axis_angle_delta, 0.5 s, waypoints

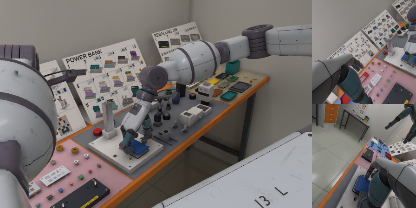R 688 129 35, 0 0 -100, -1 100 0, 29, tips 24 24 136, 25 92 136, 9 56 79. L 726 419 224, 0 0 -100, -94 34 0, 119, tips 22 14 152, 30 -130 154, 6 -130 154. Base. Camera 129 645 608, 59 -66 -47, -75 -66 -2

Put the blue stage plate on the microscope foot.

right position: 0.0 0.0 -0.7; rotation: -0.07 0.65 -0.76 0.7; gripper: 1.4; thumb: 0.0 0.6 -0.1; index: 0.0 -0.6 -0.2; middle: 0.0 0.0 0.1
left position: -0.1 -0.1 0.0
base: -0.1 0.0 0.0
